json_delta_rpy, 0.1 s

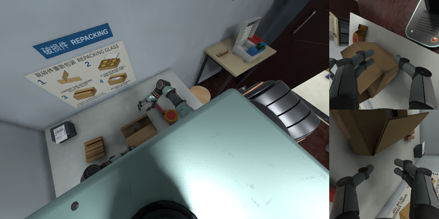R 481 -98 144, 5 70 -71, 26 68 69, 45, tips 0 -32 145, 12 30 146, -12 31 146. L 247 98 138, 6 -70 -71, -29 67 -68, 44, tips 0 31 145, 12 -30 146, -12 -30 146. Base. Camera 102 -34 861, 37 -24 -90, -54 -84 0

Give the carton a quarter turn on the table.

{"right": {"position": {"x": 1.6, "y": -0.3, "z": -19.7}, "rotation": {"roll": -0.3, "pitch": -2.2, "yaw": 3.7}, "grip": 0.40}, "left": {"position": {"x": 5.0, "y": 2.8, "z": -18.1}, "rotation": {"roll": 0.4, "pitch": -2.6, "yaw": -4.3}, "grip": 0.40}}
